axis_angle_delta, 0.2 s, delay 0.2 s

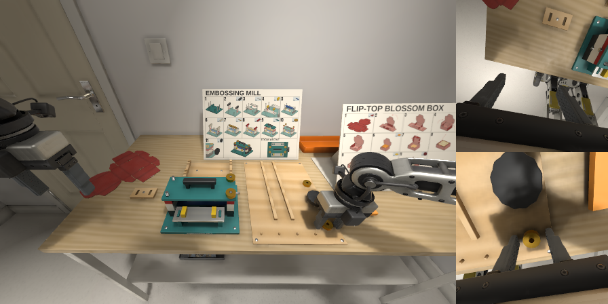R 346 -283 14, 0 0 -100, 0 -100 0, 45. L 328 335 191, 0 0 -100, 1 -100 0, 87. Base. Head 0 37. Camera 127 0 437, 80 0 -61, 0 -100 0

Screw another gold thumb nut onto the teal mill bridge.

right position: 0.0 0.0 0.0; rotation: 0.26 -0.25 0.93 0.1; gripper: 0.0
base: 0.0 0.0 0.0
head: -0.1 0.0
